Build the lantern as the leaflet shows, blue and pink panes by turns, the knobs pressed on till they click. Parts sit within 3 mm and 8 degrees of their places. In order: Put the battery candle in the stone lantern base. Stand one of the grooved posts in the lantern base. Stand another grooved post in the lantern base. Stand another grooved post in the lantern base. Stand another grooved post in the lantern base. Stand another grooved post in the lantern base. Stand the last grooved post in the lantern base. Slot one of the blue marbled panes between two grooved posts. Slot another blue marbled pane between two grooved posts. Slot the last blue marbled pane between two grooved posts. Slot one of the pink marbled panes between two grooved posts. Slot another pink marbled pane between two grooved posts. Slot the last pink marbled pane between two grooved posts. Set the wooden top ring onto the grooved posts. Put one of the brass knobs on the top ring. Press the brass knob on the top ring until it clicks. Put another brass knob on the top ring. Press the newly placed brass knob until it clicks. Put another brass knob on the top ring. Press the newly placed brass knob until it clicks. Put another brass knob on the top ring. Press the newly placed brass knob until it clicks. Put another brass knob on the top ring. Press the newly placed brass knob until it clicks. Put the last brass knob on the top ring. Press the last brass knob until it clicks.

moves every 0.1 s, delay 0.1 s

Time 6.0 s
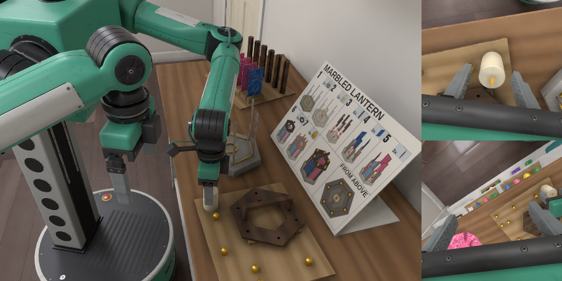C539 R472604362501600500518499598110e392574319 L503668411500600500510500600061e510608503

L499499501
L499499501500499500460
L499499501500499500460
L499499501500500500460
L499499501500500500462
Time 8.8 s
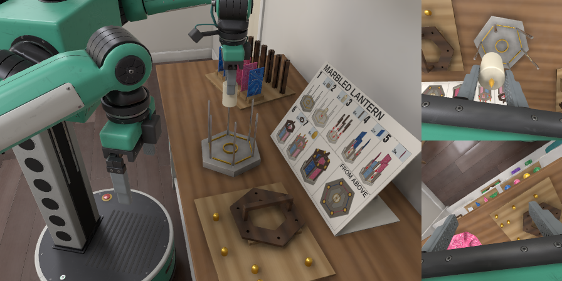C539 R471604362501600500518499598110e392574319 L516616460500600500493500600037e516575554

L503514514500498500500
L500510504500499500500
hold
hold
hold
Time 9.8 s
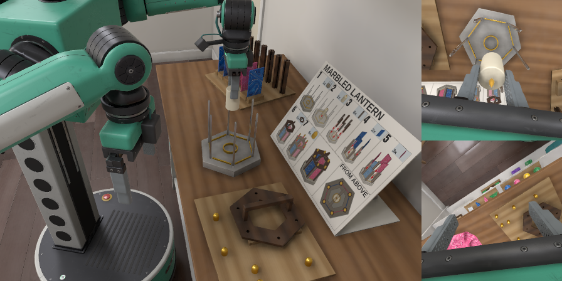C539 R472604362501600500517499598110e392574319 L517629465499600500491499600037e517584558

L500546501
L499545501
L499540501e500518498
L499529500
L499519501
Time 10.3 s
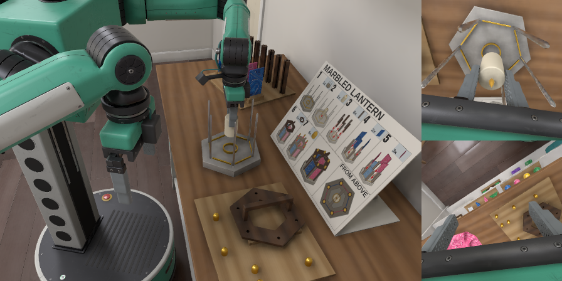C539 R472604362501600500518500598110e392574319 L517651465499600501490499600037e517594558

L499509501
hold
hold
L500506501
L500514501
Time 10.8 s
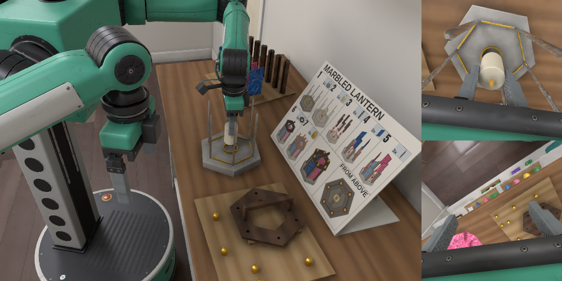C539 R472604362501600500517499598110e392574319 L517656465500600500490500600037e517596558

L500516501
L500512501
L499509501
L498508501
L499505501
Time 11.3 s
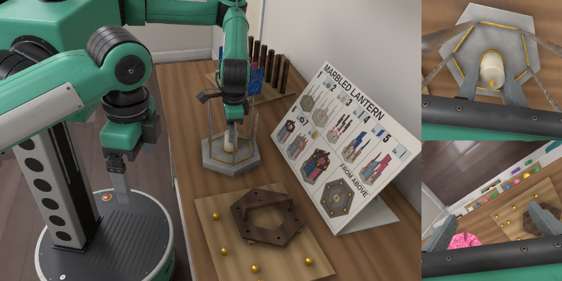C539 R472604362501600500518500598110e392574319 L518664465500600501490499600037e517600557

hold
hold
L500500501500500500514
hold
hold
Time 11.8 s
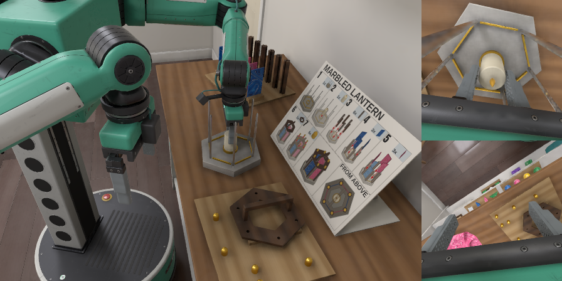C539 R472604362501600500518499598110e392574319 L518665465499600500490499600051e517601557

hold
L498497501
L499490501
L499480501
L500467501
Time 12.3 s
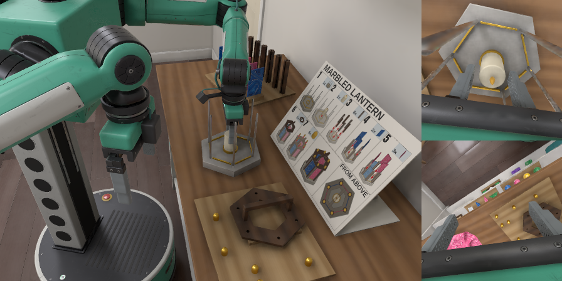C539 R472604362501600500517500598110e392574319 L518661465500600500490500600051e517599557

L499456501
L500448501
L500448503500499500484
L505456511500494500500
L511469521500489500500
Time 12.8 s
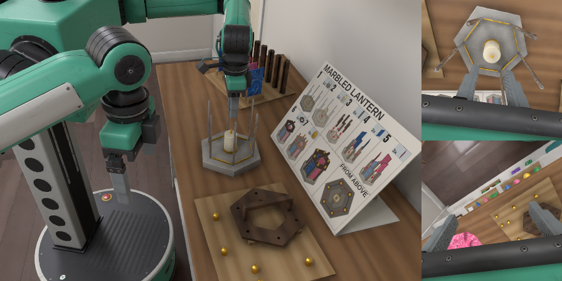C539 R472604362501600500518499598110e392574319 L518638466500600500489500599035e517589558

L518482533500485500500
L524491543500482500500
L526495547500481500500
L526497548500481500500e486498539
L526497547500482500500
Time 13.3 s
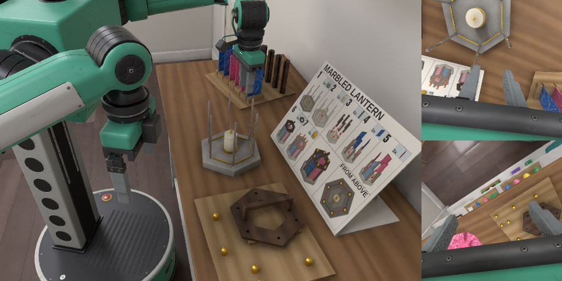C539 R472604362501600500517500598110e392574319 L530631488500600500457500590035e511584578

L526498547501482500500
L526500547501481500500
L526501547500481500500
L526502547500482500500
L525502547501482499500
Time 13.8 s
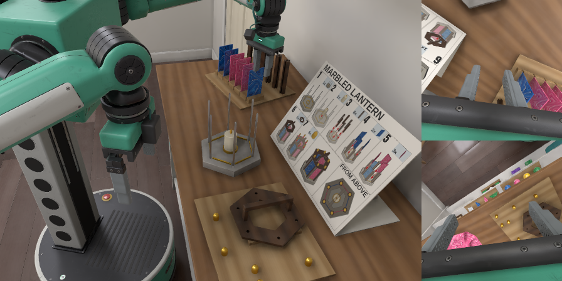C539 R472604362501600500518499598110e392574319 L543631510499600499431500573035e504585592

L525504547501481499500e485500522
L525505547500481500500
L526506546500482500500
L526507546500482500500
L526509546501482499500
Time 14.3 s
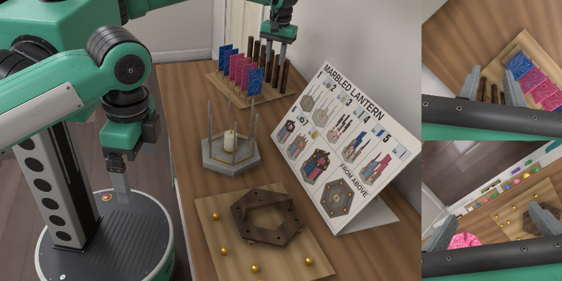C539 R472604362501600500518500598110e392574319 L558634537499600500410499543035e495587604

L525509546501482499500
L524509544500482499500
L522508540500484499500
L516506531501488500500
L510504520501492500500
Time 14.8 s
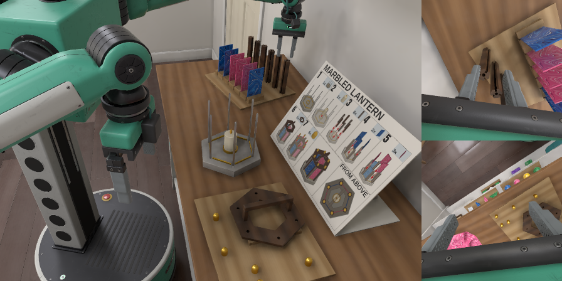C539 R472604362501600500518500598110e392574319 L570639558499600500401499514035e492589608

L505501510500496499500
hold
L499499500
L499499499500500500500
L499500499
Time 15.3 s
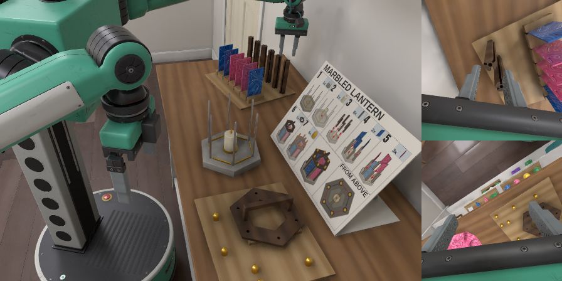C539 R472604362501600500517500598110e392574319 L572640561500600500401500511035e492590608

L500506498e504500496
L501513496e503501496
L501522497
L500529499
L499530500
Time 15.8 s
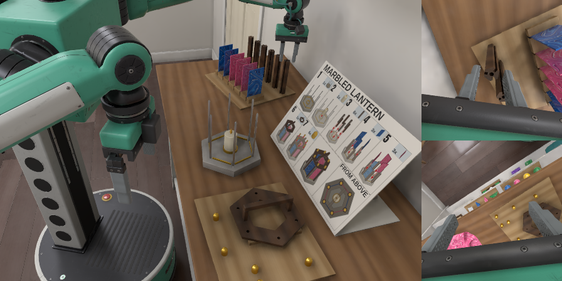C539 R472604362501600500518500598110e392574319 L572647559500600500401500511035e493590607

L499526500
L499519500
L499511500
L499505501
hold
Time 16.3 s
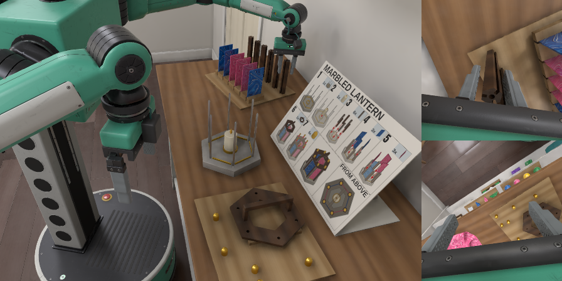C539 R472604362501600500517500598110e392574319 L572658559500600500401500511035e493595607

hold
L499499500500500500465
hold
hold
hold
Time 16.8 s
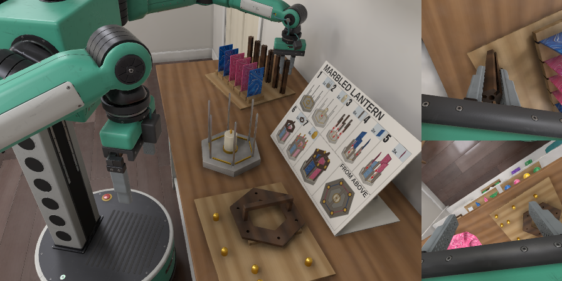C539 R472604362501600500518500598110e392574319 L572658559500600500401500511021e493595607

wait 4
L499499499
hold
hold
hold
L499490500
L499478500
L497464497
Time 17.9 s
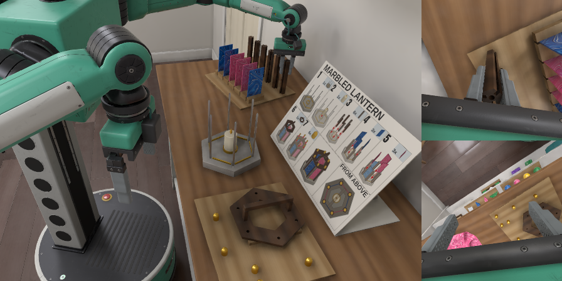C539 R472604362501600500517500598110e392574319 L572657559500600500401500511021e493595607

L493457491500502500500
L485457478500503500500
L477463468500503500500
L473466463500503500500
L473466462500504501500e506485492
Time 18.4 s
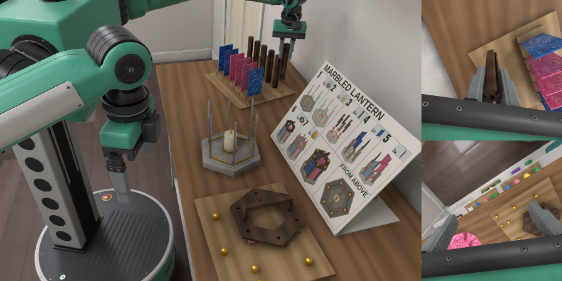C539 R472604362501600500518500598110e392574319 L567637551500600500401500514021e493588607

L473466462500504501500e508483489
L473467462500504500500
L473468462500504500500
L473468461499504500500
L471472460499503501500
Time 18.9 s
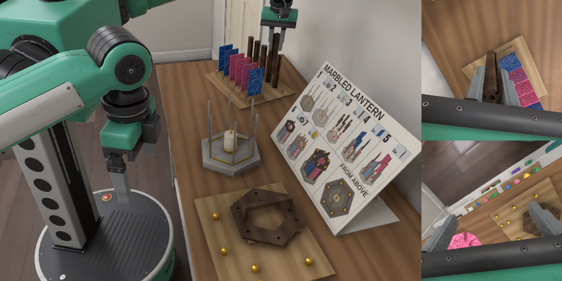C539 R472604362501600500518500598110e392574319 L553620530500600501402500521021e497581602

L470474459500503501500
L470478458500504500500
L469481456500504500500e514486473
L468486456500504500500e514486471
L468489455500504500500e514488469
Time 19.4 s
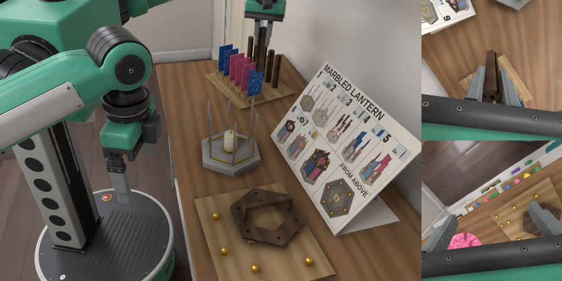C539 R472604362501600500518500598110e392574319 L537607505500600501404500528021e505572588

L467494454499504501500e514491467
L467498454499504501500
L467501455500504500500
L468505455500504500500
L468507455499504500500
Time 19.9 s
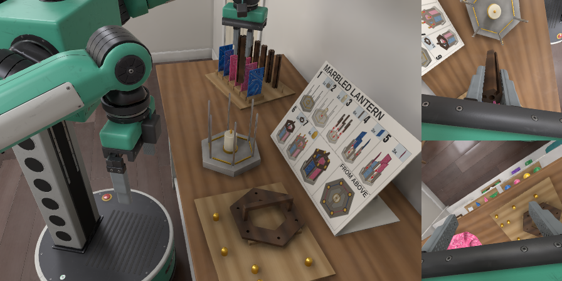C539 R472604362501600500518500598110e392574319 L520605481500600501406500535021e512568568

L468509456499504500500
L469509458499503500500
L471508461500503500500
L478506470500503500500
L485504481e501498479
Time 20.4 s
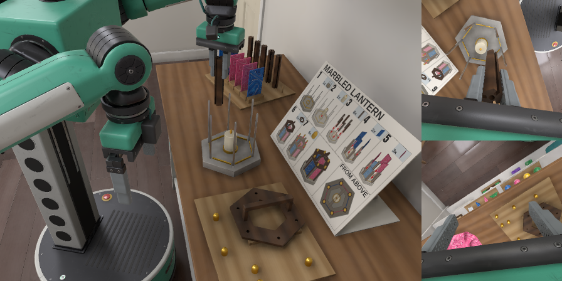C539 R472604362501600500517500598110e392574319 L505610458500600502409499541021e516568547

L493501492
hold
hold
hold
hold
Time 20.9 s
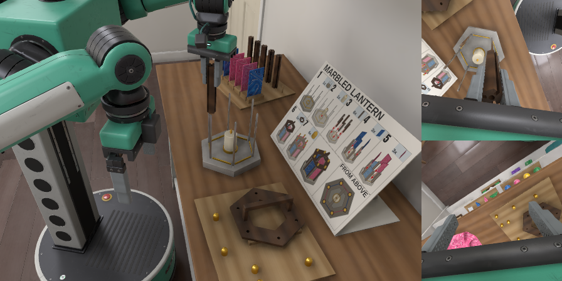C539 R472604362501600500517500598110e392574319 L502611454500600501409499542021e516567544

hold
L499499502
hold
hold
hold
L498505502
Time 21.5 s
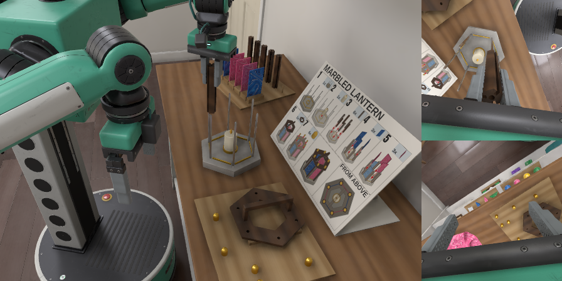C539 R472604362501600500518499598110e392574319 L502611454500600501409499542021e516567544

L498510502
L498513501
L499515501
L499524501
L499533502
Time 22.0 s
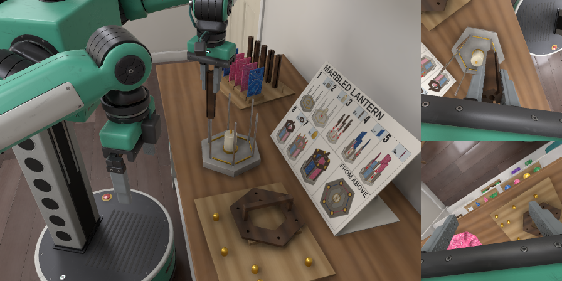C539 R472604362501600500518499598110e392574319 L502616454500600501409499542021e516570545

L498541502
L499545502
L498547501
L498546501
L498539501
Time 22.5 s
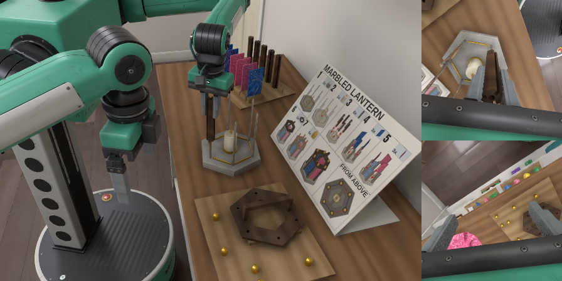C539 R472604362501600500518500598110e392574319 L502638454500600501409500542021e518582545

L498530501
L498520501
L498513501500500500510
L498505501500500501509
hold
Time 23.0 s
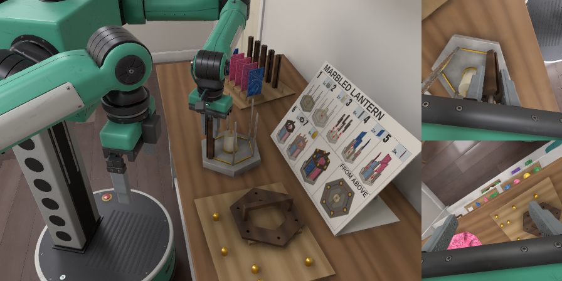C539 R472604362501600500517499598110e392574319 L502653454500600501409500542031e518590544

hold
hold
hold
L499490501
L499480501e500487500
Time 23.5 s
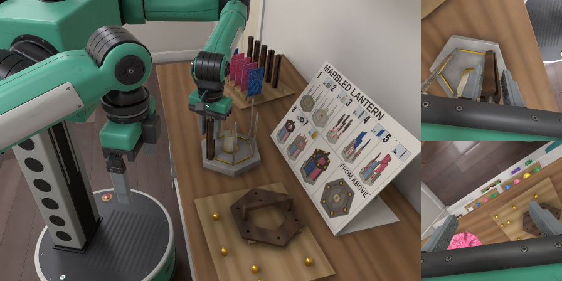C539 R472604362501600500518499598110e392574319 L502652454499600501409499542030e518590544

L500466501e499477499
L500456502e498474500
L502452506
L506454512500500500505
L515471527
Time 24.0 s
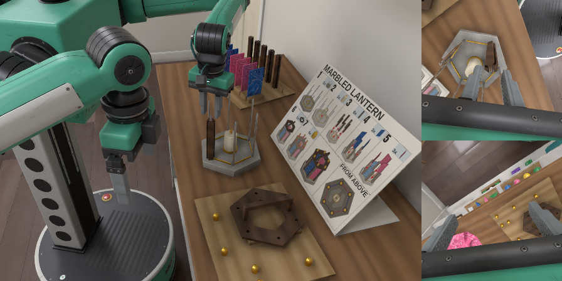C539 R472604362501600500518499598110e392574319 L503631456500600501409499542035e517578548

L522490541
L526499549500499500500
L527500550
L526500549500499500500
L526500548
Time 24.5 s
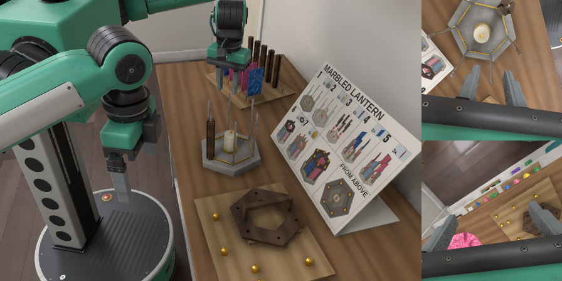C539 R472604362501600500517499598110e392574319 L516629480500600500409499541035e513579572

L526500548e484503543
L527501548500499499500e483503539
L527502549e482504536
L526503549500499500500e481505534
L526503549
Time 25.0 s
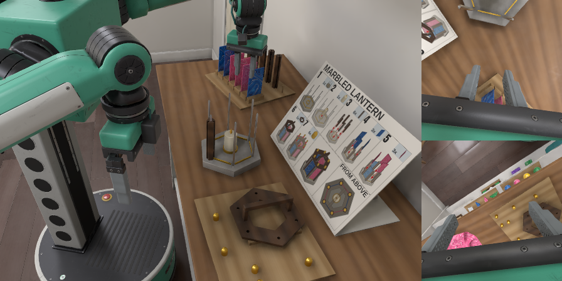C539 R472604362501600500518499598110e392574319 L529630503500600500408500540035e505581590

L526504549500499500500
L526505548
L526505547
L526506547500499499500
L526506548
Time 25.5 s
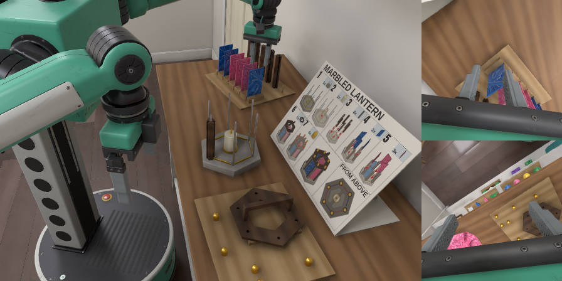C539 R472604362501600500518499598110e392574319 L544633531500600499408500538035e493585607

L526507548501499500500e487501514
L526508547501499500500
L526508547
L525508547
L525508545500499499500
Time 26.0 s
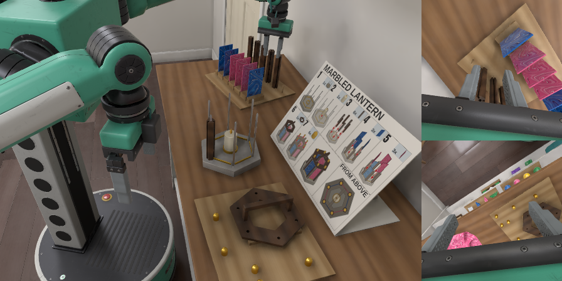C539 R472604362501600500518500598110e392574319 L558637556500600500407500537035e486587614

L522508541
L517505531
L511502520
L505501510
hold
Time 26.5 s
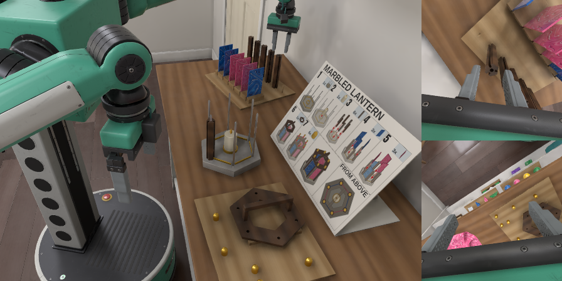C539 R472604362501600500518500598110e392574319 L566640570500600499407500537035e485589615

hold
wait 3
L499499499
hold
hold
hold
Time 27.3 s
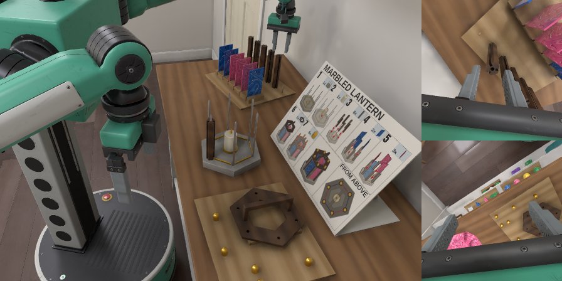C539 R472604362501600500518500598110e392574319 L566640570500600500407500536035e485589615

L499506501
L498514502
L498523502
L499528501e503507498
L499529500e502507498
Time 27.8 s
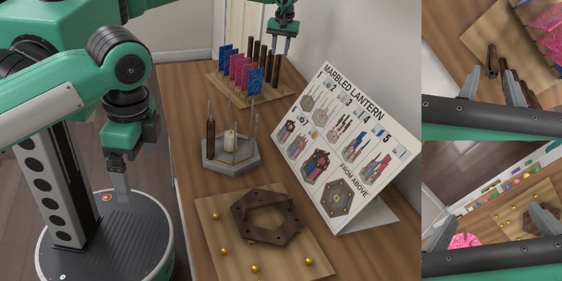C539 R472604362501600500517500598110e392574319 L566646570500600500407500536035e485590615

L499525500e502507498
L499518500
L499511500
L499504500
hold
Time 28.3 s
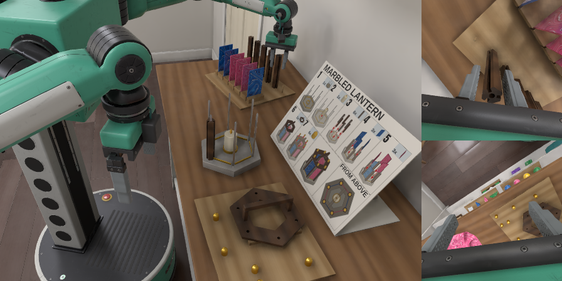C539 R472604362501600500518500598110e392574319 L566658570500600500407500536035e485594615

hold
L499499500500500500464
hold
hold
hold
